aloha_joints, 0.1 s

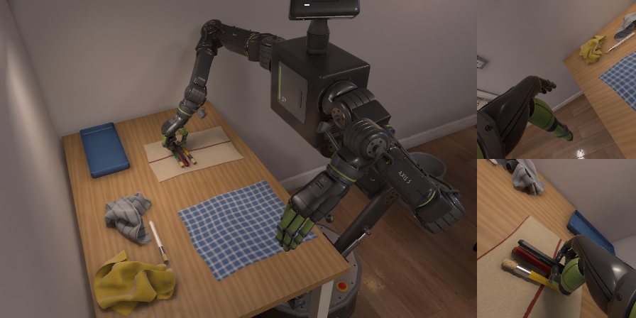R joints 92 75 -122 126 -149 48 -105, 413 -298 812, 1 0 -100, 100 5 1, 2, tips 18 34 107, 18 56 108, 6 45 62, -10 43 56, -22 42 50. L joints -8 70 52 120 80 -102 14, 337 456 1065, 0 0 -100, -100 0 0, 96, tips 15 12 123, 21 -106 124, 4 -106 125, -13 -107 122, -28 -104 102. Torso joints 382. Base. Camera 677 915 1672, -31 -73 -60, -91 42 -4
[-0.140, 1.221, 0.910, 2.100, 1.405, -1.772, 0.249, 1.00, 0.015, 0.012, 0.123, 0.021, -0.106, 0.124, 0.004, -0.106, 0.125, -0.013, -0.107, 0.122, -0.028, -0.104, 0.102, 1.599, 1.311, -2.124, 2.194, -2.598, 0.837, -1.839, 0.02, 0.018, 0.034, 0.107, 0.018, 0.056, 0.108, 0.006, 0.045, 0.062, -0.010, 0.043, 0.056, -0.022, 0.042, 0.050, 0.382, 0.000, 0.000, 0.000]

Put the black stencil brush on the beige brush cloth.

[-0.139, 1.223, 0.910, 2.099, 1.406, -1.773, 0.250, 1.00, 0.015, 0.012, 0.123, 0.021, -0.106, 0.124, 0.004, -0.106, 0.125, -0.013, -0.107, 0.122, -0.028, -0.104, 0.102, 1.565, 1.325, -2.085, 2.190, -2.590, 0.836, -1.861, 0.00, 0.018, 0.037, 0.105, 0.020, 0.052, 0.106, 0.006, 0.045, 0.063, -0.011, 0.042, 0.056, -0.021, 0.042, 0.050, 0.382, 0.000, 0.000, 0.000]
